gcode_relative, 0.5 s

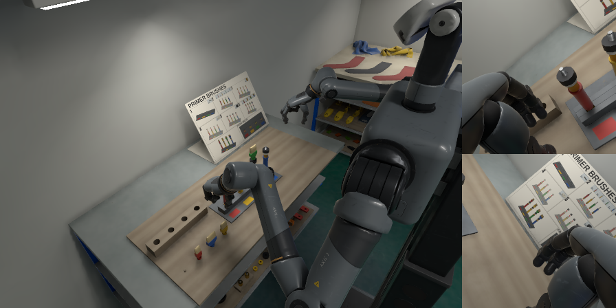R 475 -311 174, 1 0 -100, 94 35 0, 55, tips 16 10 124, 27 82 125, 6 82 124, -13 40 67. L 479 220 150, 1 -1 -100, -99 12 -1, 34, tips 16 -22 123, 26 -72 125, 6 -72 124, -13 -40 67. Camera 38 711 875, 48 -61 -63, -81 -58 -6

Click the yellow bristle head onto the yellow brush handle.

T1 G91 G1 X0.0 Y0.0 Z0.0 A0.0 B0.0 C0.0 S55.0
T2 G91 G1 X-10.8 Y14.1 Z-47.1 A-0.2 B-0.1 C0.8 S34.1
